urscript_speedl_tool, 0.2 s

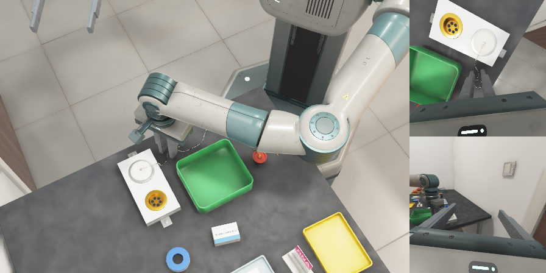R -360 914 774, -7 7 -99, -100 6 8, 128. L -116 1120 543, -1 100 -2, -88 0 48, 19. Camera 1141, -2 89 46, 100 2 0

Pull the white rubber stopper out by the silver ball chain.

speedl(in_tool([0.000, 0.000, 0.000, 0.00, 0.00, 0.00]), a=5) # right
rq_move(0) # right
speedl(in_tool([0.001, 0.001, 0.024, 0.00, 0.00, 0.00]), a=5) # left
rq_move(217) # left
